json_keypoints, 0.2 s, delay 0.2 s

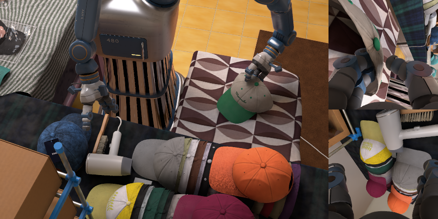R 573 11 978, 57 25 -78, -81 31 -49, 115, tips 0 -72 116, 15 70 117, -15 70 117. L 173 506 731, 71 -51 -48, 22 -48 85, 8, tips 0 15 115, 15 -16 118, -15 -15 118. Camera 1292 358 2216, -53 -10 -84, -15 99 -2
{"right": {"points": [504.2, -18.7, 1072.1, 627.3, -9.7, 1011.5, 518.0, 32.1, 945.0], "thumb": [0.0, -71.8, 115.6], "index": [15.1, 70.4, 117.1], "middle": [-15.3, 70.4, 117.4]}, "left": {"points": [87.2, 567.0, 788.1, 175.9, 498.7, 742.7, 169.6, 512.3, 718.7], "thumb": [0.0, 15.3, 114.5], "index": [14.8, -15.8, 117.7], "middle": [-14.7, -15.3, 117.6]}}

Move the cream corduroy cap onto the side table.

{"right": {"points": [504.5, -18.6, 1071.9, 627.6, -9.6, 1011.2, 518.3, 32.3, 944.8], "thumb": [0.0, -71.6, 115.8], "index": [15.0, 70.3, 117.1]}, "left": {"points": [86.5, 568.6, 787.7, 179.8, 490.3, 759.8, 164.3, 523.9, 700.8], "thumb": [0.0, 36.4, 116.0], "index": [15.1, -36.4, 117.0], "middle": [-14.8, -35.1, 117.5]}}
